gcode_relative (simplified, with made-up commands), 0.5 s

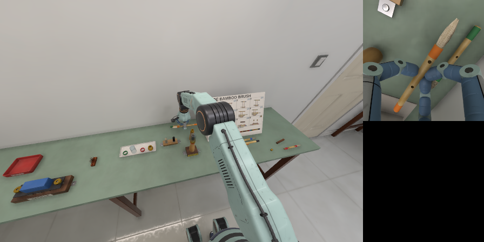R 646 42 49, 1 0 -100, 100 -7 1, 8, tips 0 -17 132, 7 7 130, -7 7 129. Base. Camera 54 192 698, 70 -16 -70, -22 -98 0

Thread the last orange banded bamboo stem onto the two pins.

G91 G1 X-7.3 Y0.9 Z25.4 A1.4 B2.2 C-5.9 S0.0
M100 (thumb) 0.0 -1.7 0.9
M100 (index) 1.5 1.0 1.3
M100 (middle) -1.2 0.9 1.3
